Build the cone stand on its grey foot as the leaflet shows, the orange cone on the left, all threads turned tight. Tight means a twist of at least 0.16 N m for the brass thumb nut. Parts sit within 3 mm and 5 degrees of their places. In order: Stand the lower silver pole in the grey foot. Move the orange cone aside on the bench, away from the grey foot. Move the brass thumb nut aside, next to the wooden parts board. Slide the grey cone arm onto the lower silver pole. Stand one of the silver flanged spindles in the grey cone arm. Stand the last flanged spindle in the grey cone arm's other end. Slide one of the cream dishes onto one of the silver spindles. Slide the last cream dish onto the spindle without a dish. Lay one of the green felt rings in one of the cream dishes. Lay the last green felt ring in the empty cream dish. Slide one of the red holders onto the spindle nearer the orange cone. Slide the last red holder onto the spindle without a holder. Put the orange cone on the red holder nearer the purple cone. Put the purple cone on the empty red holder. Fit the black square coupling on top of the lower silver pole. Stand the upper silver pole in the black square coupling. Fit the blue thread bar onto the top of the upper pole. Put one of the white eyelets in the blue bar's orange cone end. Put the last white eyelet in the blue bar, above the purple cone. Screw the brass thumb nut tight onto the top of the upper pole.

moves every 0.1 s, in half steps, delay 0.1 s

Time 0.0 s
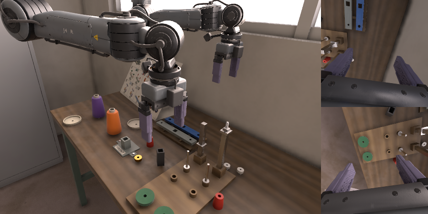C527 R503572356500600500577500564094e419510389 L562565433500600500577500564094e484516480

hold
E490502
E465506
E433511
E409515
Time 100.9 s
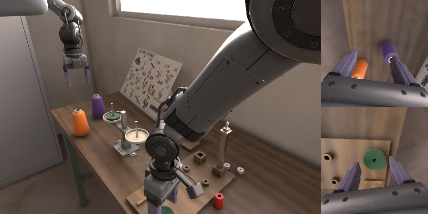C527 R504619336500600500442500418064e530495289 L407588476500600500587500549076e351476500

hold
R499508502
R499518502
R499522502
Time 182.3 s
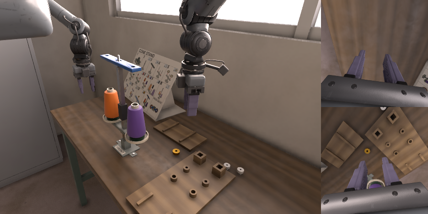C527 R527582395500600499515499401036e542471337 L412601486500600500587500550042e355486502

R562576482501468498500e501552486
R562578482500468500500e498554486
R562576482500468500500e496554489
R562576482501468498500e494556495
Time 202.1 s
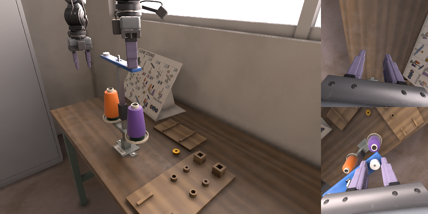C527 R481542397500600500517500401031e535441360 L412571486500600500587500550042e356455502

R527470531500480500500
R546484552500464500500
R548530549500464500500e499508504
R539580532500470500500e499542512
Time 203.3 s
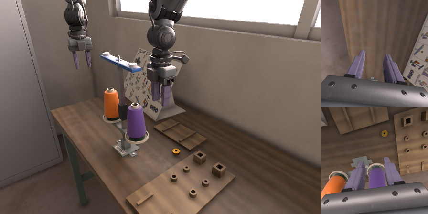C527 R503581410500600499562500422042e533462362 L412571486500600500587500550042e356455502

R533596493501482498500e484572485
R532596491500482500500e478578483
R531596489500482500500e474572488
R531596489501480498500e469570491
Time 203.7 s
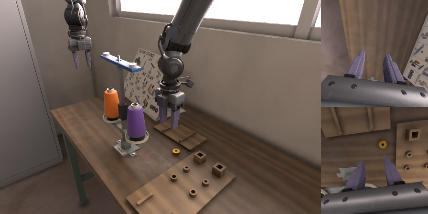C527 R510603408500600499572500431042e529478360 L412571486500600500587500550042e356455502

R531594486501480498500e463572489
R529588485502484501500e458566493
R517554490502490501500
R507516498501496498500
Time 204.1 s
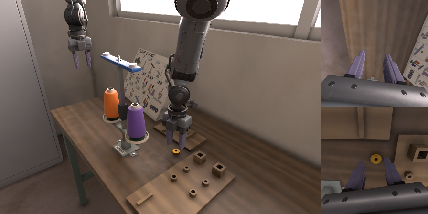C527 R516623405499600500581500441042e520494358 L412571486500600500587500550042e355455502

R502500501
hold
hold
hold
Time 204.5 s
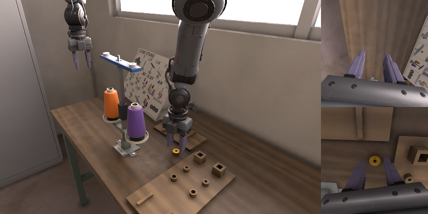C527 R517624405500600500582500442042e519495358 L412571486500600500587500550042e355455502

R500508500
R501518498
R498528499
R500528500
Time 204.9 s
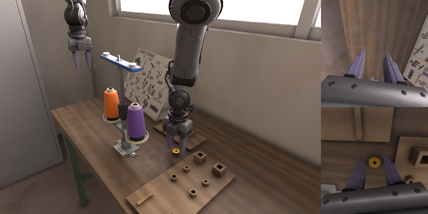C527 R517626405500600500581500442042e518497359 L412571486500600500587500550042e355455502

R500518500
hold
hold
R501500498500500500460
R500500500500500500460
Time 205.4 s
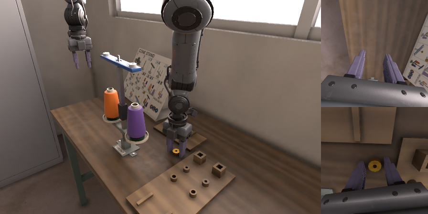C527 R517629405500600500581500442042e514499360 L412571486500600500587500550042e355455502

R500500500500500500460
hold
hold
R500500500500500500473
hold
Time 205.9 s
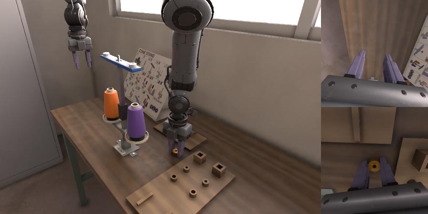C527 R517629405500600500581500442027e514500360 L412571486500600500587500550042e355455502

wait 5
R500490500
R498472499
R492444501500494500500
R483418502500488500500
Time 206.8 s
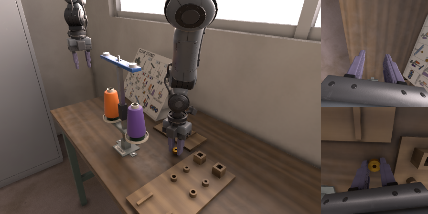C527 R517627405500600500582500442026e517497359 L412571486500600500587500550042e355455502

R479408504500486500500
R478408503499486502500
R476408502499486502500
R476408502499486502500
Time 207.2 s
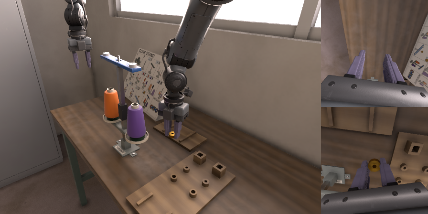C527 R512607405500600500587500451026e528485355 L412571486500600500587500550042e355455502

R478410503499486502500
R478410503500486500500e522442501
R478408503500486500500
R478408503497486500500
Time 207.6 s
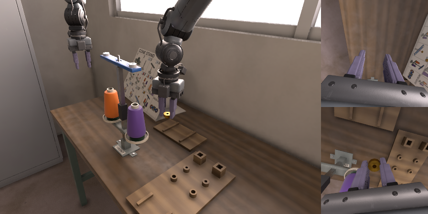C527 R507587406500600501592500460026e534472353 L412571486500600500587500550042e355455502

R478408503497486500500
R475408503500484500500
R468412503500478500500
R459418504500474500500
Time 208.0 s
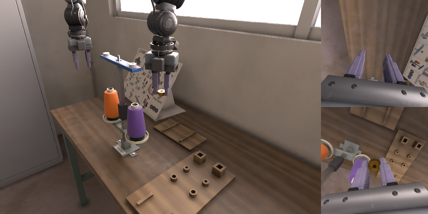C527 R502566406500600500596500471026e537460353 L412571486500600500587500550042e355455502

R451422505499470502500e493446530
R447424507499466502500e489446534
R445424506500466500500e482440537
R444424508500466500500e476424542
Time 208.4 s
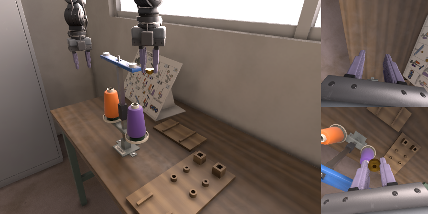C527 R491548408500600500600500494026e536448358 L412571486500600500587500550042e355455502

R442424507499462502500e474430538
R437428507499460502500e468432539
R431462508500458500500e455444553
R434500508500458500500e454476558
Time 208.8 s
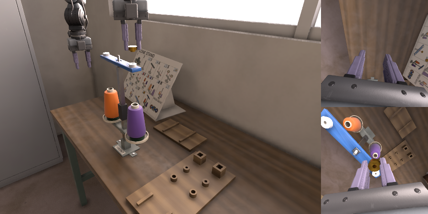C527 R478531409500600500597500523026e530432367 L412571486500600500587500550042e356455502

R458522503499474502500
R488526503
R502518501
R500506500
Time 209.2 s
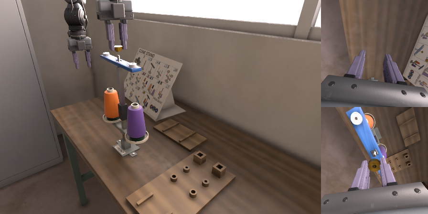C527 R469534410500600500591500542026e524431375 L412571486500600500587500550042e355455502

hold
hold
R497500510
R493500520
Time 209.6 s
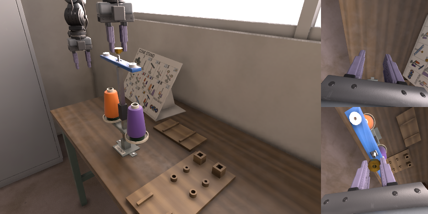C527 R469535410500600500591500541026e524432375 L412571486500600500587500550042e355455502

R494504515
R498510506
R502512501
R500512500
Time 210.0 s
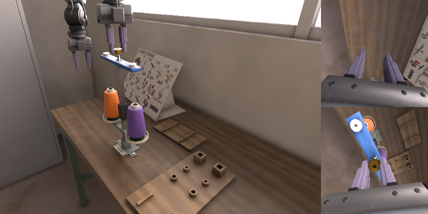C527 R468536413500600500591500541026e523433378 L412571486500600500587500550042e355455502

R500518500
R501522498
R501514498
hold
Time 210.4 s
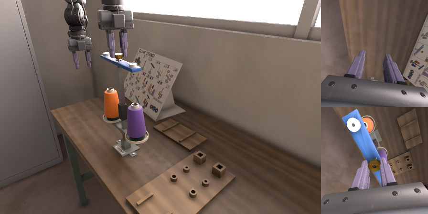C527 R468540413500600500591500541026e523435378 L412571486500600500587500550042e355455502

hold
R500502500501546498500
R500502500501594498500
R500502500500610500500
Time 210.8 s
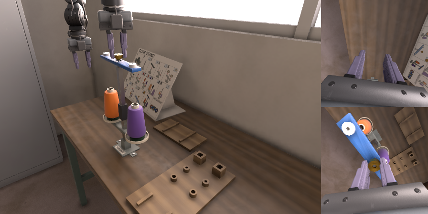C527 R468540413500600500598500518026e523437378 L412571486500600500587500550042e355455502

R500502500500610500500e505522496
R500502500500612500500e500506500
R500502500500612500500e495494504
R501502498500610500500
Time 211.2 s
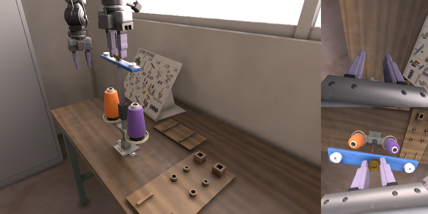C527 R468540413500600500579500438026e524441377 L412571486500600500587500550042e356455502

R501502498500610500500e501510498
R500502500500610500500e498490503
R500502500498610499500
R500502500498610499500e503514500
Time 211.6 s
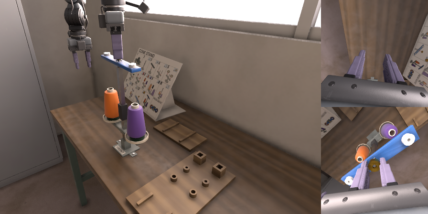C527 R468540413500600500506500400026e524440377 L412571486500600500587500550042e355455502

R498502499500610500500e499496502
R500502497500610500500e499492502
R500502500500610500500e504502498
R500502500500610500500e499494502
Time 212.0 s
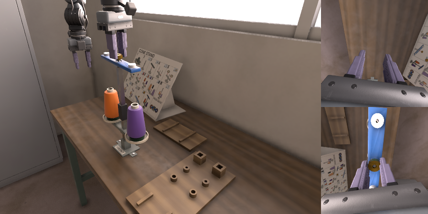C527 R468540413500600500430500429026e524440378 L412571486500600500587500550042e356455502

R500502500500610500500
R500502500500610500500e506520495
R501502498500604500500
R501502498500564500500
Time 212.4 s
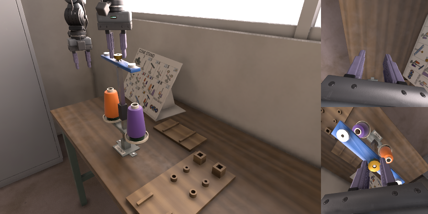C527 R468540413500600500400500505026e525442377 L412571486500600500587500549042e355455502

R500502500500522500500
hold
hold
R501502498500498500510
R501502498500498500508
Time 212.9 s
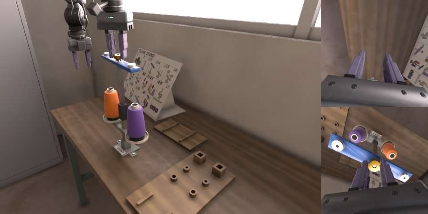C527 R468540413500600500403500524026e525444377 L412571486500600500587500550042e355455502

hold
hold
R500500500500492500500
R500500500500450500500e492482507
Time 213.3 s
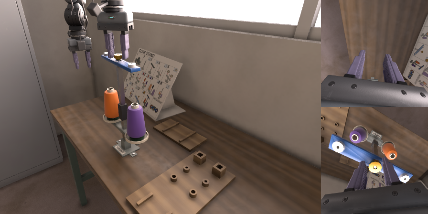C527 R468540413500600500403500523036e525444376 L412571486500600500587500550042e355455502

R500500500500406500500
R500500503500388500500
R500500500500386500500
R500500500500384500500e490472507
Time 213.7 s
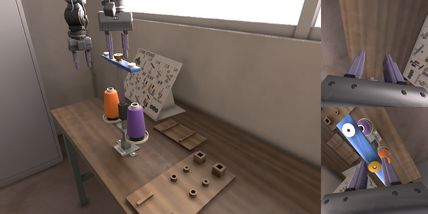C527 R468541413500600500406500465034e524440378 L412571486500600500587500550042e356455502

R500500500500384500500
R500500500500384500500
R500500500500384500500e490470507
R500500500500384500500
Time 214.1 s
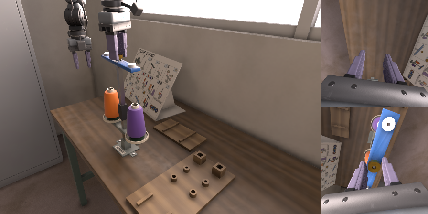C527 R468541413500600500468500405034e522435379 L412571486500600500587500549042e355455502

R500500500500384500500
R498502499500384500500e483472510
R500502500500386500500
R500500500500386500500
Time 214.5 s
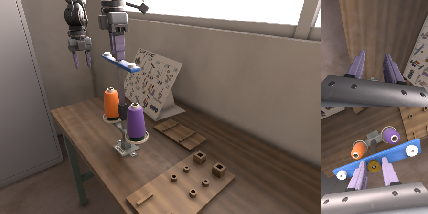C527 R468541413500600500554500416034e519428381 L412571486500600500587500549042e356455502

R500500500500384500500e482470507
R500500500500384500500
R500500500500384500500
R500500500500384500500e478470509
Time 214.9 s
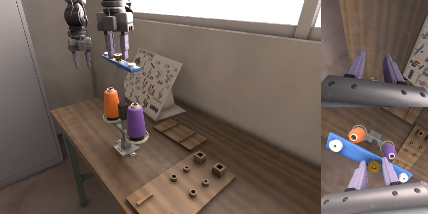C527 R468541413500600500599500488034e515422383 L412571486500600500587500549042e355455502

R500500500499384502500
R500500500499384502500
R500500500500386500500
R500502500500386500500e490492503
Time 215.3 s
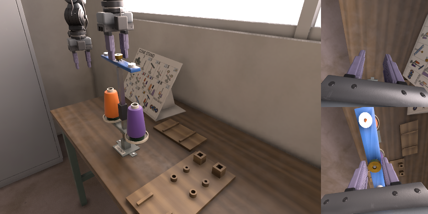C527 R468541413500600500572500570034e510416384 L412571486500600500587500550042e356455502

R499502502500384500500e500500500
R500500500500384500500e503504500
R500500500500384500500
R500500500500384500500
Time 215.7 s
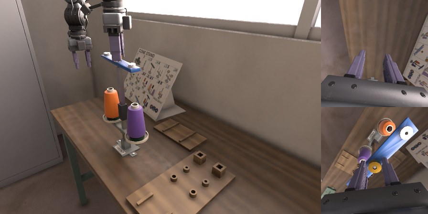C527 R468541413500600500492500600034e509415385 L412571486500600500587500550042e355455502

R500500500500392500465
R500500500499434502500
R502500501500478500500
hold
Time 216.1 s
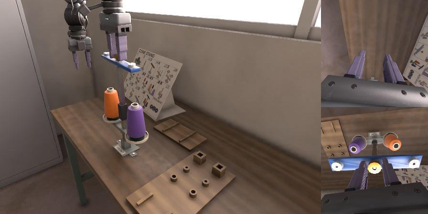C527 R468541413500600500427500569034e505412386 L412571486500600500587500550042e355455502

hold
hold
R500500500500508500500
R500500500500550500500
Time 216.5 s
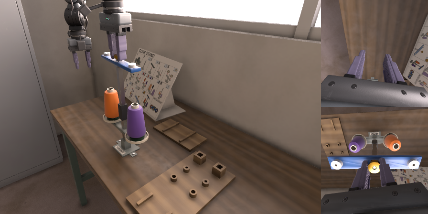C527 R468541413500600500426500568025e505412386 L412571486500600500587500550042e355455502

R500500500500594500500
R500500500500612500500e526524492
R500500500500616500500
R500500500500616500500
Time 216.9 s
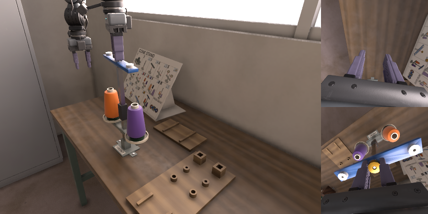C527 R468541413500600500477500597025e509416385 L412571486500600500587500550042e355455502

R500500500500616500500e520526493
R500500500500616500500
R501500498500616500500
R501502498500616500500
